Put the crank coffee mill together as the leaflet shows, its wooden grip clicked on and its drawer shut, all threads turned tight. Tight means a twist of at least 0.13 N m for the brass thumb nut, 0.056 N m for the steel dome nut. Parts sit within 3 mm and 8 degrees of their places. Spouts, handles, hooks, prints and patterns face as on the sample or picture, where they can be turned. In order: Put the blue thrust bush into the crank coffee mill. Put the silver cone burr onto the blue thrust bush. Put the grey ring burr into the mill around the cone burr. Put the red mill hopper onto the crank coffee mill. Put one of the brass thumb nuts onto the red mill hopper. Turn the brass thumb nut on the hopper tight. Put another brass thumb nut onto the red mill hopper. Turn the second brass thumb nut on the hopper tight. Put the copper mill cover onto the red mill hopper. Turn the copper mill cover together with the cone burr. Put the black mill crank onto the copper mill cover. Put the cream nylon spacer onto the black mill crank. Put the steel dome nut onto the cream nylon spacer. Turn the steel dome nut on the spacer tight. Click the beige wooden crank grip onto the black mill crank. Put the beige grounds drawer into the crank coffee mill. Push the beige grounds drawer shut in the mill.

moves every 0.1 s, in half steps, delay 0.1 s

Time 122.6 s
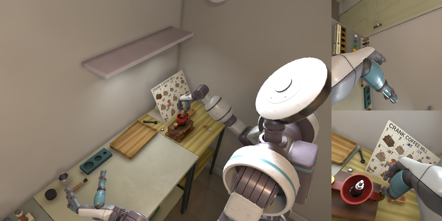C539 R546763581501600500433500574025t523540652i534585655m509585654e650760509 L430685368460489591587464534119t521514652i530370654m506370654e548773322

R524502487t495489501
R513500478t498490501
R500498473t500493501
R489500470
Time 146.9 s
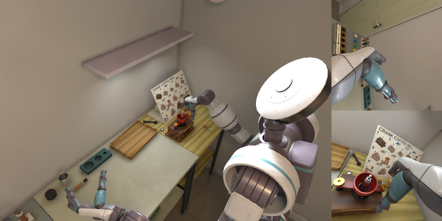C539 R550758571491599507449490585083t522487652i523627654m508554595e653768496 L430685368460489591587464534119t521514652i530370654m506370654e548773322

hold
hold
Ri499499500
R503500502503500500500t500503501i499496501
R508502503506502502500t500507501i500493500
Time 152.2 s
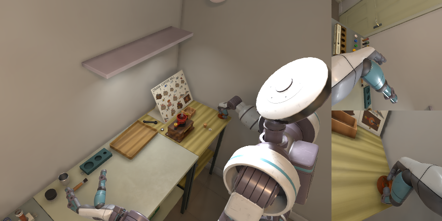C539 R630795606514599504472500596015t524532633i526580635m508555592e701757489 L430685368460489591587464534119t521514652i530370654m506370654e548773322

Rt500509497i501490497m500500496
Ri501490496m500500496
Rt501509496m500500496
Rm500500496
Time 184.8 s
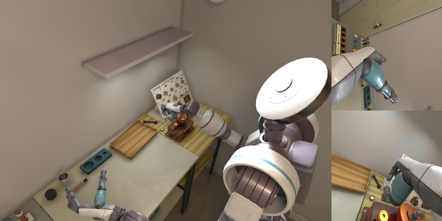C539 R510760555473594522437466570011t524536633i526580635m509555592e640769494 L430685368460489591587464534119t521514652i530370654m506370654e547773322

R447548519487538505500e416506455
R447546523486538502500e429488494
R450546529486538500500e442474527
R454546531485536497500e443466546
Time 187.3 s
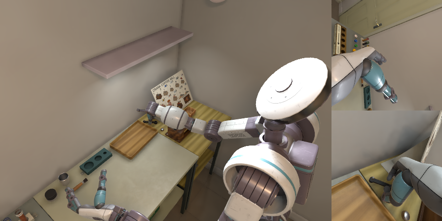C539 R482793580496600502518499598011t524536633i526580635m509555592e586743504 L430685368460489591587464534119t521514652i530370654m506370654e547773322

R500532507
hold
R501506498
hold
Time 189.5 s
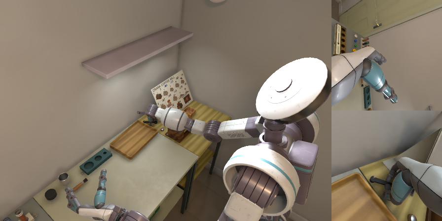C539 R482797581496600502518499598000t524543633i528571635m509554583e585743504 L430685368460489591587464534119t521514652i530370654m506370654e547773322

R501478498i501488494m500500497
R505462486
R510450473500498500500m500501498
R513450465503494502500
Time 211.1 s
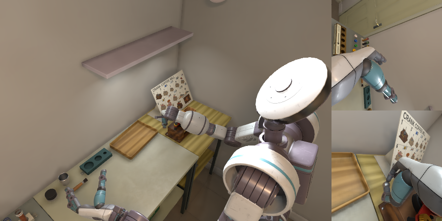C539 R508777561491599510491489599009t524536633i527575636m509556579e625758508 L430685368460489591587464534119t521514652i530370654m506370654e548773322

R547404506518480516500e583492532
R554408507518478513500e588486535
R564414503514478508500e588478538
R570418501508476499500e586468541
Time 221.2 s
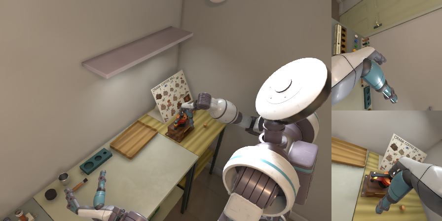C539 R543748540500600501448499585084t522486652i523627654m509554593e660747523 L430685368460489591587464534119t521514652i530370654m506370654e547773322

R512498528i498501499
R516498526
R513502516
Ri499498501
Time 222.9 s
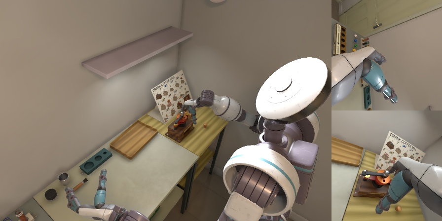C539 R550748547499600501447499585086t522486652i521630652m509554593e668744524 L430685368460489591587464534119t521514652i530370654m506370654e548773322

R506502487i502487504
R503502485i503491502
R502502484
R499500484
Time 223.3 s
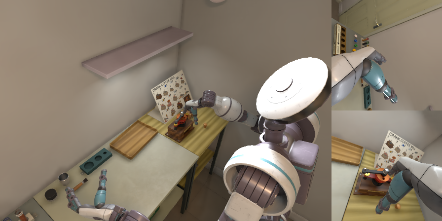C539 R551748545500600501448499585080t522486652i520617655m509554593e669745523 L431685368460489591587464534119t521514652i530370654m506370654e548773322

R495500487i503502500
R492500487e495498504
R492500487
R492500487
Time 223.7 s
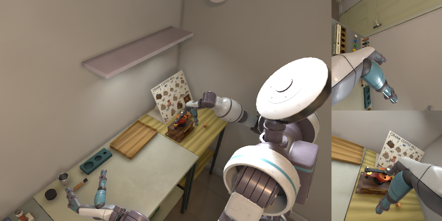C539 R551748542500600501448499585079t522486652i522616656m509554593e668745523 L431684368460489591587464534119t521514652i530370654m506370654e548773322

R490500490i502503500
R489500492
R490500493
R490500493
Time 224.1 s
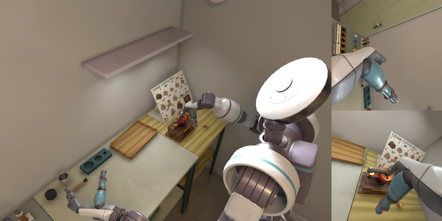C539 R549748540500600501447499585080t522486652i524618656m509554593e666746523 L430685368460489591587464534119t521514652i530370654m506370654e547773322

R489500495i500502499
R487500498i498508498
R487500501i498510497
R487500501i498511497
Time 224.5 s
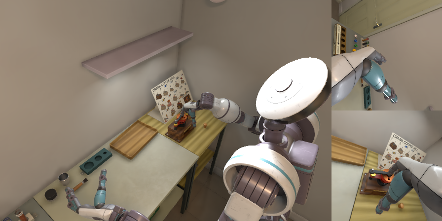C539 R547748540500600501447499585081t522486652i524619655m509554593e664746523 L430685368460489591587464534119t521514652i530370654m506370654e547773322

R488500504i498511497
R488500506i498510497
R491500509i498508497
R493500510
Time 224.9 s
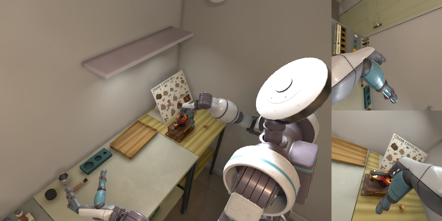C539 R544748540500600501447499585086t522486652i523629653m509554593e661747523 L430685368460489591587464534119t521514652i530370654m506370654e547773322

R492500511i498504498
R494500513
R498500513
R502500511i499505498
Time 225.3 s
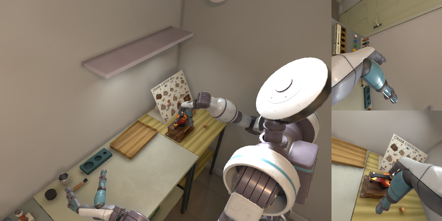C539 R543748542500600501447499585086t522486652i521629653m509554593e660746524 L430685368460489591587464534119t521514652i530370654m506370654e548773322

R502500511
R502500511
R505500511
R507500510i501498501
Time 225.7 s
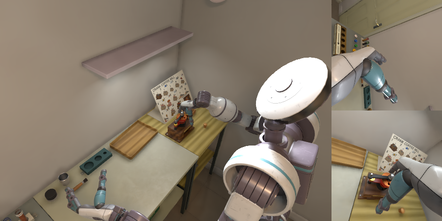C539 R543748544500600501447499585087t522486652i521633651m509554593e660746524 L430685368460489591587464534119t521514652i530370654m506370654e548773322

R507500510i501497501
R509500509
R508500506i500498501
R509500504i500498501
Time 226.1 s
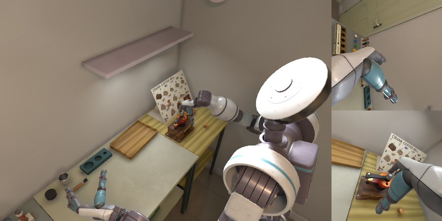C539 R545748546500600501447499585087t522486652i522631652m509554593e663745524 L430685368460489591587464534119t521514652i530370654m506370654e548773322

R511500505i500497501
R512500504i500496501
R513500502
R513500499i500496501
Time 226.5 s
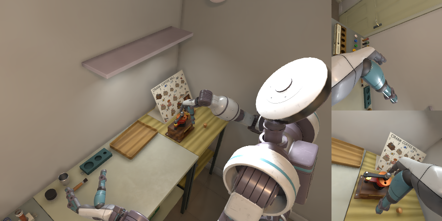C539 R547748547499600501447499585087t522486652i522631652m509554593e665745524 L430685368460489591587464534119t521514652i530370654m506370654e548773322

R514502498i500494502
R512502494i500495502
R512500494i500494502
R510500493i501493502
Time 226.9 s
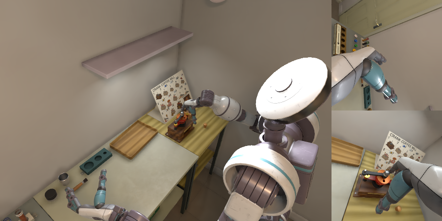C539 R549748547499600501447499585087t522486652i521633651m509554593e668744524 L430685368460489591587464534119t521514652i530370654m506370654e548773322

R508500489i501492502
R505502486i502493502
R503500485i502494502
R502500484i503494502
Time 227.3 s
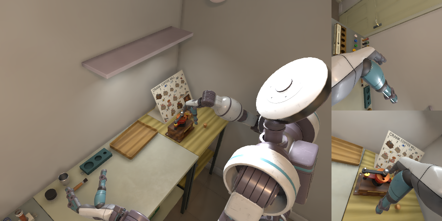C539 R551748546500600501448499585085t522486652i520628652m509554593e669745523 L430684368460489591587464534119t521514652i530370654m506370654e548773322

R497500483i503492503
R494502481i504490503
R492500484i505494502
R490500486
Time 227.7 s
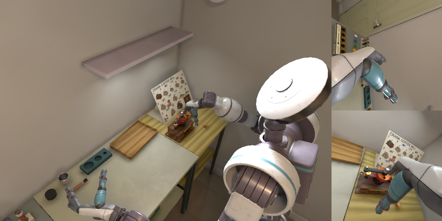C539 R551748543500600501448499586080t522486652i521618655m509554593e669745523 L431684368460489591587464534119t521514652i530370654m506370654e548773322

R489500487
R486500488i504500501
R487500491i501505499
R489500492i498510498
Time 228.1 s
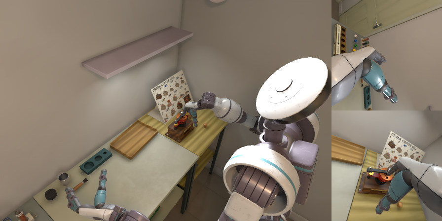C539 R549748541500600501448499585080t522486652i525617656m509554593e666746523 L430685368460489591587464534119t521514652i530370654m506370654e547773322

R490500493i497512497
R488498496i498512496
R486498502i498512496
R485498504i499513495
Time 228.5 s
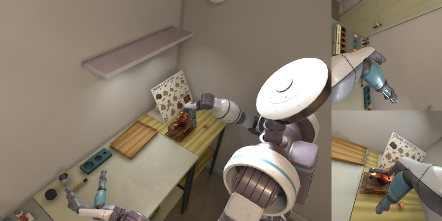C539 R547748539500600501447499585081t522486652i521621655m509554593e664747522 L431684368460489591587464534119t521514652i530370654m506370654e548773322

R484500506i500516494
R484500506i502519494
R487500511i501519493e491494509
R491500513i500516493
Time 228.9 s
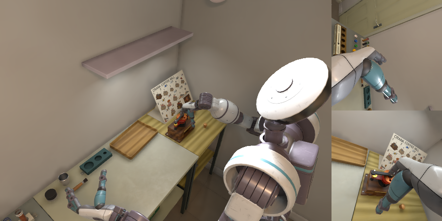C539 R544748539500600501447499585086t522486652i522630653m509554593e661747523 L430685368460489591587464534119t521514652i530370654m506370654e547773322

R492500511i499508496
R493500510i499505498
R496500509i500497501
R497500510i500494502
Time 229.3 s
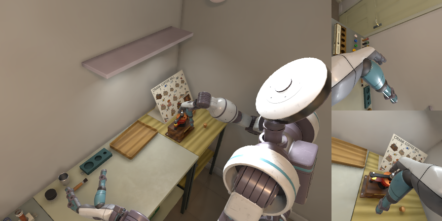C539 R543748542500600501447499585090t522486652i522638649m509554593e660746524 L430684368460489591587464534119t521514652i530370654m506370654e547773322

R499500512i500492503
R501500513
R503500510
hold
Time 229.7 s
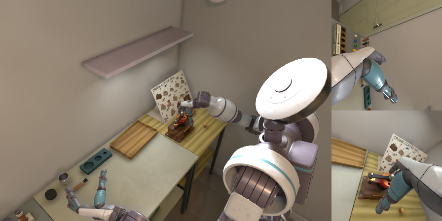C539 R543748544500600501447499585086t522486652i522630652m509554593e660746524 L430685368460489591587464534119t521514652i530370654m506370654e547773322

R500500500i500499501
hold
hold
R496494502t500508501
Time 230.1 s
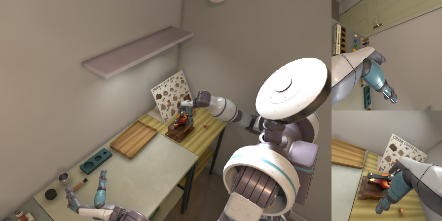C539 R543748544500600501447499585086t522486652i522630653m509554593e660746524 L430685368460489591587464534119t521514652i530370654m506370654e547773322

R492486504t500511502
R494474505500498500500t500513501
R495468507500492500500t500512500
R495476514500484500500t500511500
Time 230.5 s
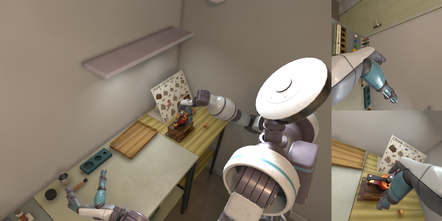C539 R542745545500600501446499584072t522498653i522627654m509554593e658744526 L430685368460489591587464534119t521514652i530370654m506370654e547773322

R494490523500476500500t500510500
R492500529500470500500t499510500
R491500530499464502500t500511500
R490500535499462502500t500512500
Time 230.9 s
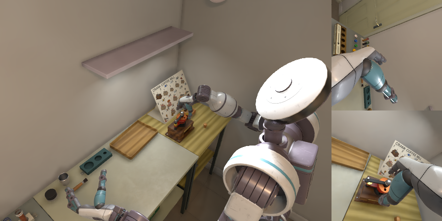C539 R541743549500600501434499575061t522509653i522627654m509554593e660741528 L430685368460489591587464534119t521514652i530370654m506370654e547773322

R490500532499462502500t500511500
R491500530499466502500t500508500
R491502526500472503500t500507500
R494516518500480503500t500506500
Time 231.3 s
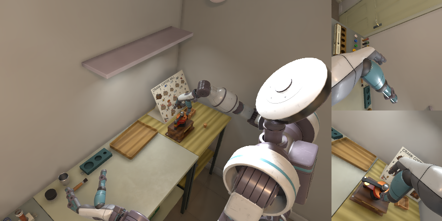C539 R538743556500600500416500553047t522523653i522627654m509554593e665736532 L430685368460489591587464534119t521514652i530370654m506370654e547773322

R497530510499488502500t500506500
R499532504t500501500i500499500
R500524500t500497500i500495502m500500499
Ri500499500m499500500
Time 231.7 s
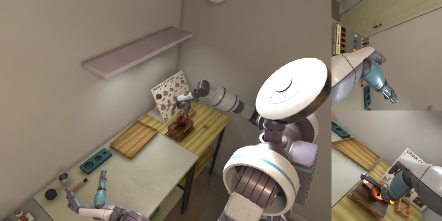C539 R538748558499600500412499547041t522528653i522624654m509554593e667737531 L430685368460489591587464534119t521514652i530370654m506370654e547773322

R500506500t499500500i499498500
Rt500504500i499496500m500500501
R500502500t500506500i500491500
Rt500501500i500490500
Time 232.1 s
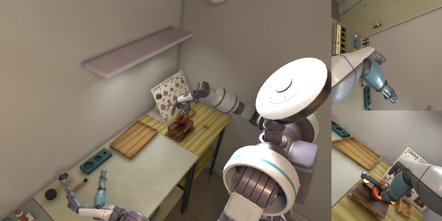C539 R538749558499600500412499547039t521527653i521620655m508554593e667737531 L430685368460489591587464534119t521514652i530370654m506370654e547773322

Rt500501500i500490500
Ri500490500
Ri500490500
Rt500501500i500490500
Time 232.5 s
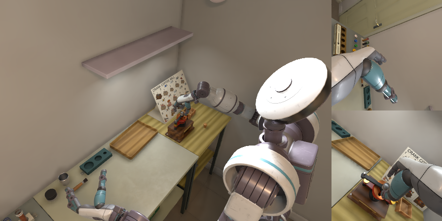C539 R538749558499600500412499547032t521529654i521608655m509554593e667737531 L430685368460489591587464534119t521514652i530370654m506370654e547773322

R503500500t500502500i500490500
R504500498i500489500
R504500498i501489500
hold
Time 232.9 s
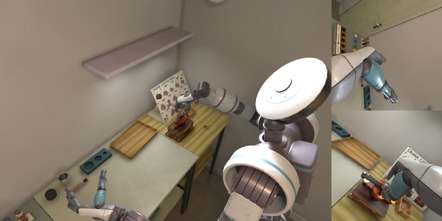C539 R538749558499600500412499547023t521530654i522594655m509554593e667737531 L430685368460489591587464534119t521514652i530370654m506370654e547773322

Rt500504499i500497499m500500499
Rt500499500i500498500m500500499
Rt500501500i500496500m500501500
Rt500503500m500500501
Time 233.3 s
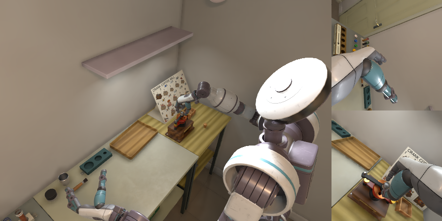C539 R538749558499600500412499547019t521532653i522588655m509554592e667737531 L430685368460489591587464534119t521514652i530370654m506370654e547773322

Ri500495500m500500501
Rt500504500i501495500
Rt500504500i501495500
Ri501495500
